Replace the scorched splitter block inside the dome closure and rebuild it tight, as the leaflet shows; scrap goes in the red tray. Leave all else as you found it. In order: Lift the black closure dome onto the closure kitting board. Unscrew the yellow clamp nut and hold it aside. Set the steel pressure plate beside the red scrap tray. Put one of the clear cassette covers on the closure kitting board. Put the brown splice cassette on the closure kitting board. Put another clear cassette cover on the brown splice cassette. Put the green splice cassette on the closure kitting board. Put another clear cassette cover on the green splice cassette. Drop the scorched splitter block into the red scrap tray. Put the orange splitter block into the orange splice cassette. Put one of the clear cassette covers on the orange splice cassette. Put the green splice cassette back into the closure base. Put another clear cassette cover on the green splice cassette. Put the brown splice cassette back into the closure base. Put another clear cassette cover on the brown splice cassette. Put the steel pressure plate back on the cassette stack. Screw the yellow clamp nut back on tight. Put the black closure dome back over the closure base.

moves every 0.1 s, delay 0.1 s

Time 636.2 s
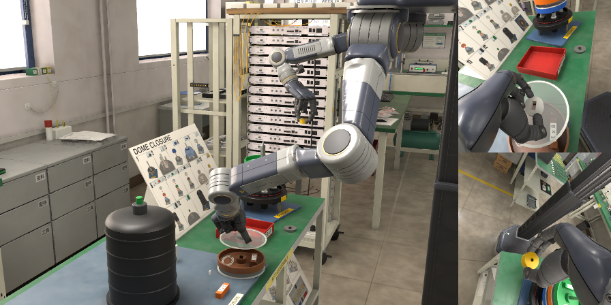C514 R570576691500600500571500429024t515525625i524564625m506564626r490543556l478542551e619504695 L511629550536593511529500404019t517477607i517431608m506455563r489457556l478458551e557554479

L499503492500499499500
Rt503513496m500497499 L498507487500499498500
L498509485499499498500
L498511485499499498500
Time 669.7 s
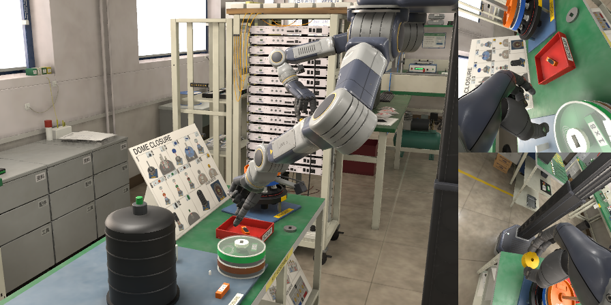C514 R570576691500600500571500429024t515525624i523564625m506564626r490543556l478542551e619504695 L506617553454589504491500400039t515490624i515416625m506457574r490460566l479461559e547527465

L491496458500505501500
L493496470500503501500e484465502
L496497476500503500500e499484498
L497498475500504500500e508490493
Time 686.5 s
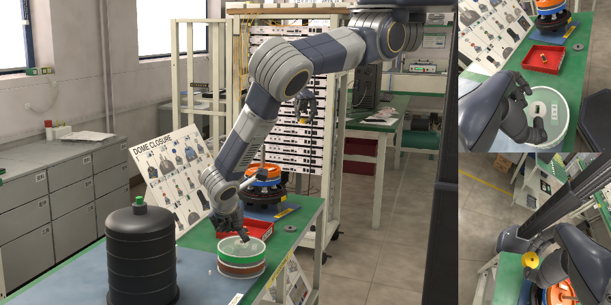C514 R570576691500600500571500429024t515525624i524564625m506564625r490543556l478542551e619504695 L509624542536593511528500404027t516482606i516424608m506457574r490459566l479461559e524514478

hold
hold
L501508500e502511501
L501516500500499500500e504519501
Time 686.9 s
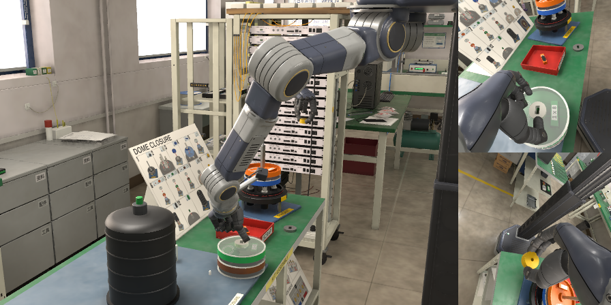C514 R570576691500600500571500429024t515525624i524564625m506564625r490543556l478542551e619504695 L509625542536593511528500404027t516482606i516424608m506457574r490459566l479461559e525516478

L502516500e505519501
L501512499e505516501
L501506499e502508501
Le500503501
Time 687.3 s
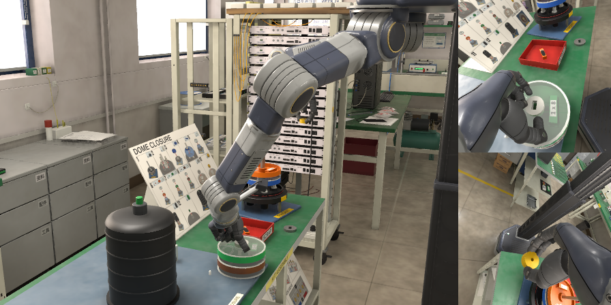C514 R570576691500600500571500429024t515525624i524564625m506564625r490543556l478542551e619504695 L509631542536593511529500404027t516482606i516424607m506457574r490459566l479461559e527522478

hold
hold
Lt500496500i500504500
Lt500495500i500505500
Li501505500
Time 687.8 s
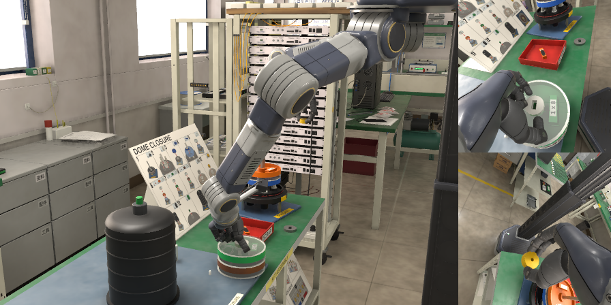C514 R570576691500600500571500429024t515525624i524564625m506564625r490543556l478542551e619504695 L510631542536593511529500404024t516480606i516426607m506457574r490459566l479461559e527522478

Li500505500
L501500500i500499500
Lt500503500i500501500
Lt500500499i501503499m500500499r500500499l500500499
Lt500497499i501506498m500500497r500500497l501500497
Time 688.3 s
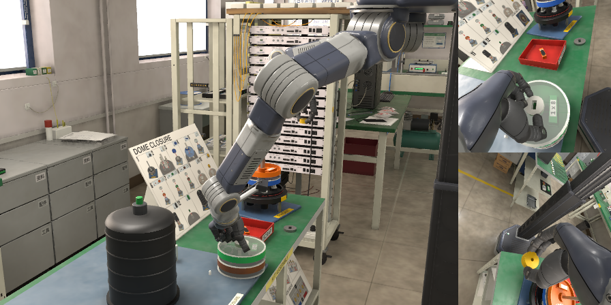C514 R570576691500600500571500429024t515525624i524564625m506564625r490543556l478542551e619504695 L510631542536593511529500404021t517479606i517430607m506457574r490459566l479461559e527522478

L501499500t500494499i501507498
L501494500t500496500i500504499m500500497r500500497l501499497
L501488501m500500497r500500497e501493496
L503481509500502500500t500498499m500500497l500500498e500491496
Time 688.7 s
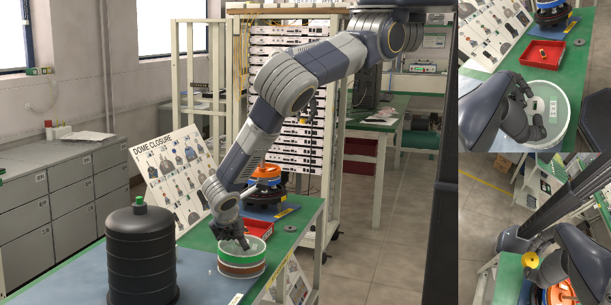C514 R570576691500600500571500429024t515525624i524564625m506564625r490543556l478542551e619504695 L510628542536593511529500404019t516477607i517431607m506456570r490459562l479460555e527520477

L504476520500504500500m500500497r500500497l500500498e497489499
L507474533500506500500m500500497r500499498l500499498e492492506
L508474543500507500500m500499498e484489515
L509475548500506500500
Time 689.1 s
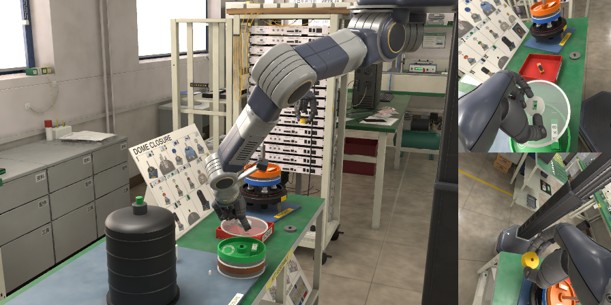C514 R570576691500600500571500429024t515525624i524564625m506564625r490543556l478542551e619504695 L512618555536593508521500402019t517477606i517431607m506456566r490459559l479459553e523515480

L510475549500506500500
L510475548501507500500
L510475548501507500500
L510474548500506500500
